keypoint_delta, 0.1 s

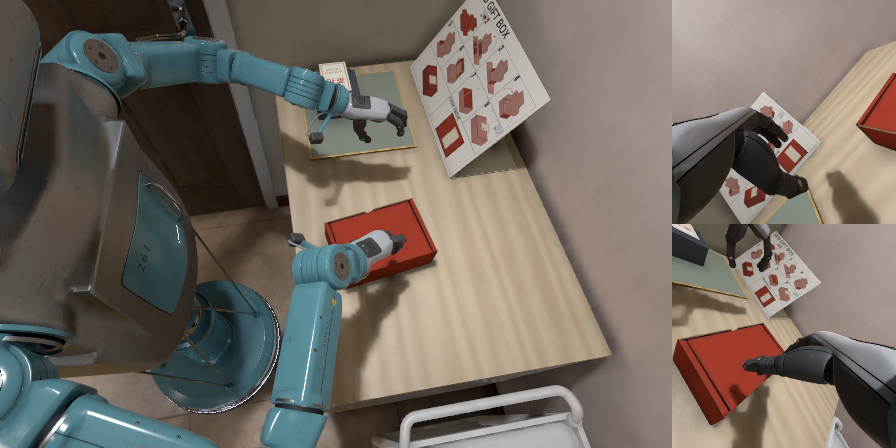R 73 726 283, 7 100 5, 80 -9 59, 50, tips 64 35 118, 22 104 123, 4 97 121. L 112 709 587, 37 92 9, -93 38 -2, 61, tips 15 -9 125, 21 -85 125, 4 -85 126. Base. Camera 1704, 0 89 45, 100 -1 0

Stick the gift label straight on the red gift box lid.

R500500500463504473537496527t456454506i499503501m500507504 L500500500504498500496502500t500500500i500501500m500499500
